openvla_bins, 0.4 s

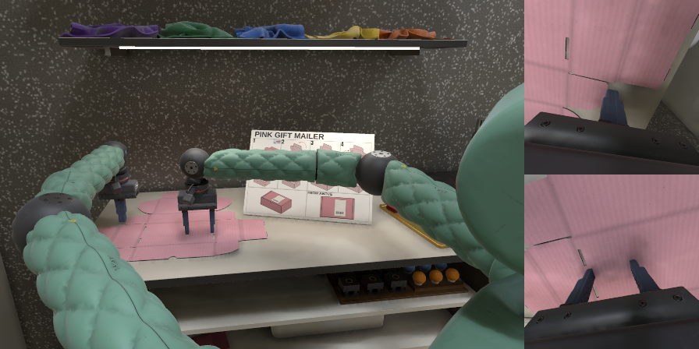R -189 165 1048, 0 95 32, -99 4 -12, 64. L -450 139 1114, 0 95 32, -99 4 -12, 0. Base. Camera 505, 0 -95 -32

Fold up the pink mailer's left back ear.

128 131 130 128 128 128 149 124 128 132 128 131 128 0 128 128 128
